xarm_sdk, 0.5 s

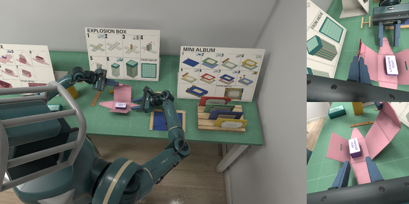R 490 8 34, -27 83 -49, 95 31 0, 37. L 532 131 108, 47 -63 -62, -88 -28 -38, 0. Base. Camera -4 -377 1056, 46 24 -85, 43 -90 -3
right.set_servo_cartesian([490.3, 8.5, 34.3, 179.4, -60.8, 108.7])
right.set_gripper_position(289)
left.set_servo_cartesian([532.2, 131.3, 108.2, -148.2, -43.3, -95.2])
left.set_gripper_position(3)
base.move(0.0, 0.0, 0.0)

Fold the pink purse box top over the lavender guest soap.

right.set_servo_cartesian([479.6, 29.9, 31.4, 179.2, -60.3, 111.8])
left.set_servo_cartesian([532.2, 131.3, 108.1, -148.3, -43.3, -95.2])
left.set_gripper_position(1)
base.move(0.1, -0.1, 0.0)
